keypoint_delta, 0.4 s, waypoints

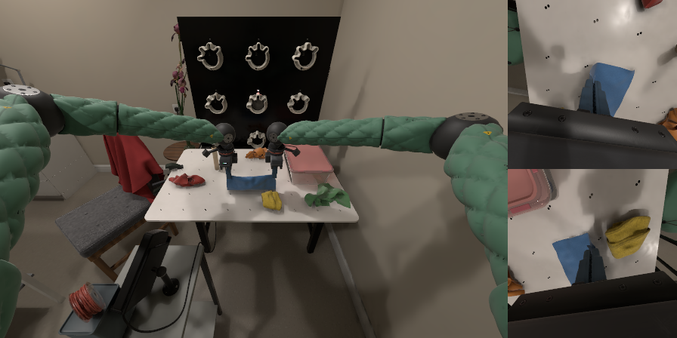R 95 528 664, 0 100 0, 0 0 -100, 2. L -116 532 663, 0 100 0, 0 0 100, 2. Base. Head 2 36. Camera 637, 0 60 80, 100 0 0

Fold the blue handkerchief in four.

R500517488500501496500501505 L500518489500499504500499495 B500500500 E500500
